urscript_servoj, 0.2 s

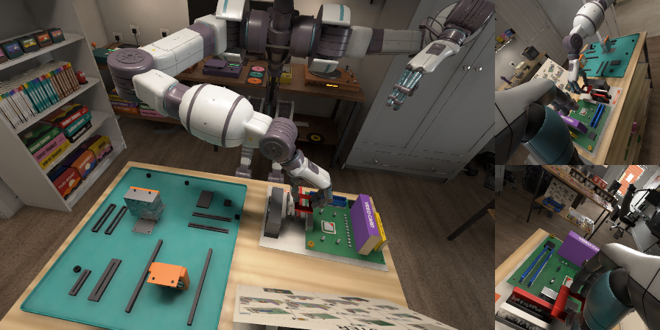R joints 108 25 -97 103 90 -45 -10, 612 162 139, -1 1 -100, 7 100 1, 34, tips 20 30 153, 34 83 154, 10 87 155. L joints 121 119 -71 139 118 -74 -17, 331 429 385, 0 0 -100, -77 64 0, 119, tips 21 12 152, 34 -127 155, 9 -129 155. Torso joints 479. Base. Camera 1107 16 694, -74 -7 -67, -15 99 7
servoj([1.8868, 0.4321, -1.6858, 1.7967, 1.5786, -0.7918, -0.1816]) # right
rq_move(181) # right
set_thumb([0.020, 0.030, 0.153]) # right
set_index([0.034, 0.083, 0.154]) # right
set_middle([0.010, 0.087, 0.155]) # right
servoj([2.1056, 2.0694, -1.2358, 2.4238, 2.0668, -1.2896, -0.2944]) # left
rq_move(0) # left
set_thumb([0.021, 0.012, 0.152]) # left
set_index([0.034, -0.127, 0.155]) # left
set_middle([0.009, -0.129, 0.155]) # left
set_torso([0.479])
set_base([0.000, 0.000, 0.0000])

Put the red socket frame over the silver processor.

servoj([1.8768, 0.3250, -1.6892, 1.7138, 1.5491, -0.7762, -0.1458]) # right
rq_move(212) # right
set_thumb([0.022, 0.043, 0.150]) # right
set_index([0.033, 0.078, 0.153]) # right
set_middle([0.009, 0.080, 0.152]) # right
servoj([2.1058, 2.0705, -1.2380, 2.4234, 2.0673, -1.2875, -0.2962]) # left
set_thumb([0.022, 0.012, 0.153]) # left
set_index([0.034, -0.128, 0.155]) # left
